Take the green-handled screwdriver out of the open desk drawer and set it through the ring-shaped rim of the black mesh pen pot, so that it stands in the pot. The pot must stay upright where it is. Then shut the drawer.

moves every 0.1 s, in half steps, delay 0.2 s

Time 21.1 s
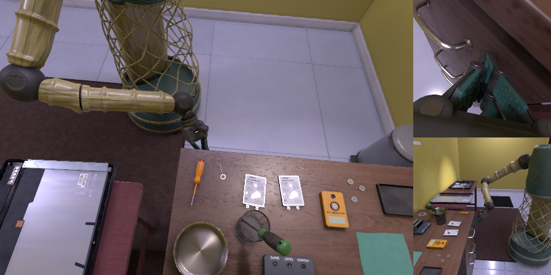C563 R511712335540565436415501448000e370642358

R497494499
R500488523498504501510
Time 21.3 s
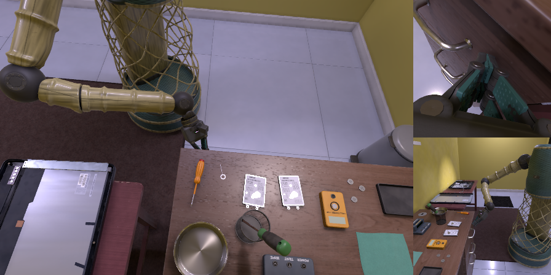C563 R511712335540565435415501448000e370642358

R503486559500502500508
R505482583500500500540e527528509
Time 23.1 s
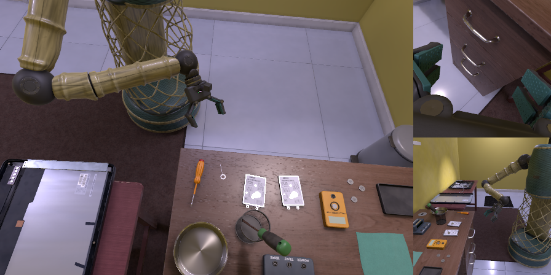C563 R513695367539564434414500449112e375648360

hold
hold
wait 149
done
